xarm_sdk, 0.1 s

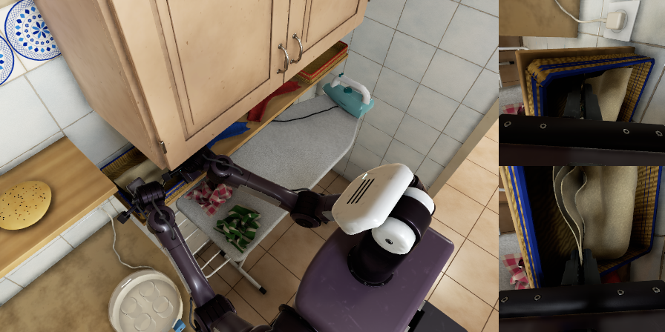R 722 -15 1165, 60 12 -79, 80 0 61, 5. L 722 126 1168, 61 -4 -79, 79 0 62, 4. Base. Camera 58 301 2140, 40 -42 -81, -74 -68 -2
right.set_servo_cartesian([721.6, -15.5, 1165.2, 142.5, -5.5, 94.2])
right.set_gripper_position(39)
left.set_servo_cartesian([722.2, 126.0, 1168.1, 142.0, 1.8, 88.8])
left.set_gripper_position(33)
base.move(0.0, 0.0, 0.0)

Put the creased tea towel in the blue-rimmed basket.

right.set_servo_cartesian([722.1, -16.0, 1164.9, 142.7, -5.4, 94.1])
right.set_gripper_position(0)
left.set_servo_cartesian([721.8, 126.6, 1164.6, 142.8, 1.5, 88.8])
left.set_gripper_position(0)
base.move(-0.1, -0.2, 0.0)
